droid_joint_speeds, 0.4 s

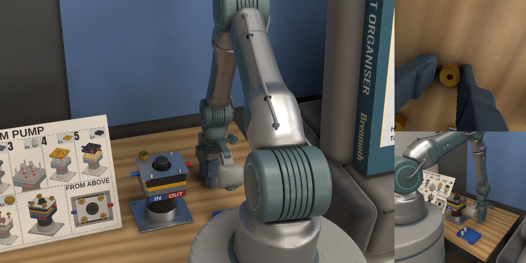R joints 4 61 104 0 14 -98, 541 -38 12, 0 0 -100, -100 -7 0, 31. Torso joints 378. Base. Camera -619 366 1086, 77 -24 -59, -26 -96 5

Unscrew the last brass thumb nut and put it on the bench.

[0.00, -0.05, 0.04, 0.00, 0.01, 0.01, 0.66, 0.000, 0.000, 0.000, 0.000]
